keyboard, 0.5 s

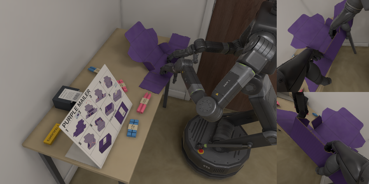R 258 981 1229, -22 97 1, -96 -22 20, 59, tips 15 9 124, 21 84 125, 3 83 123, -13 79 122, -28 80 109. L 205 935 1052, -4 100 8, 49 9 -87, 77, tips 15 0 124, 21 -91 126, 4 -93 125, -12 -94 122, -27 -92 108. Base. Camera 1769, 1 71 70, 100 -1 0

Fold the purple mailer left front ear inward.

R> x2 L> d48 r1 w33 k1 q9 l1 z2 index -1 -1 0
